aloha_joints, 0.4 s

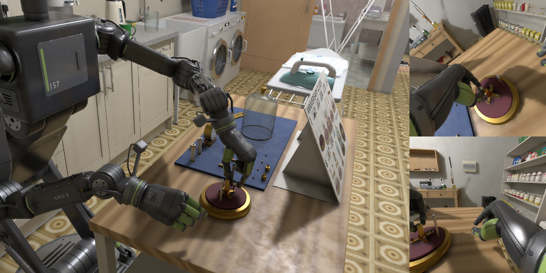R joints 13 13 -15 105 4 -38 51, 590 -129 76, 58 50 -64, 82 -36 46, 0, tips 15 37 124, 16 57 126, 6 44 75, -10 40 66, -21 39 59. L joints 68 21 -71 79 44 -66 55, 615 39 70, -1 -14 -99, -100 9 0, 4, tips 15 -33 124, 16 -61 126, 7 -44 66, -10 -42 59, -21 -40 53. Torso joints 436. Base. Camera 814 -677 596, -34 81 -47, 91 41 6
[1.191, 0.368, -1.239, 1.382, 0.767, -1.157, 0.955, 0.05, 0.015, -0.033, 0.124, 0.016, -0.061, 0.126, 0.007, -0.044, 0.066, -0.010, -0.042, 0.059, -0.021, -0.040, 0.053, 0.221, 0.227, -0.258, 1.840, 0.076, -0.670, 0.893, 0.00, 0.015, 0.037, 0.124, 0.016, 0.057, 0.126, 0.006, 0.044, 0.075, -0.010, 0.040, 0.066, -0.021, 0.039, 0.059, 0.436, 0.000, 0.000, 0.000]

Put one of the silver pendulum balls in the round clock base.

[1.188, 0.369, -1.239, 1.381, 0.763, -1.156, 0.959, 0.00, 0.016, -0.038, 0.122, 0.016, -0.055, 0.124, 0.007, -0.044, 0.067, -0.010, -0.042, 0.059, -0.021, -0.040, 0.053, 0.221, 0.227, -0.258, 1.840, 0.076, -0.669, 0.893, 0.00, 0.015, 0.037, 0.124, 0.016, 0.057, 0.126, 0.006, 0.044, 0.075, -0.010, 0.041, 0.066, -0.021, 0.039, 0.059, 0.436, 0.000, 0.000, 0.000]
